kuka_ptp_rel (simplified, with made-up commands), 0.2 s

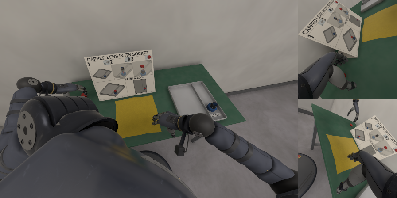R joints 51 21 -79 126 53 -70 7, 284 77 125, 1 0 -100, 0 100 0, 96, tips 15 -12 123, 21 106 124, 4 106 125, -13 107 122, -28 104 102. L joints -49 29 73 99 87 -80 -58, 150 618 100, 1 0 -100, -99 13 -1, 74, tips 15 -2 124, 21 -92 126, 4 -91 126, -13 -91 122, -27 -91 109. Torso joints 738. Base. Head 36 56. Camera 107 41 637, 45 33 -83, 58 -81 0

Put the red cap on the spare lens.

R: PTP_REL {A1 -0.04, A2 0.12, A3 0.00, A4 0.20, A5 -0.08, A6 -0.01, A7 0.06}
L: PTP_REL {A1 3.44, A2 6.60, A3 -2.36, A4 -10.91, A5 0.06, A6 0.68, A7 -3.82}
L: GRIP(74.4)
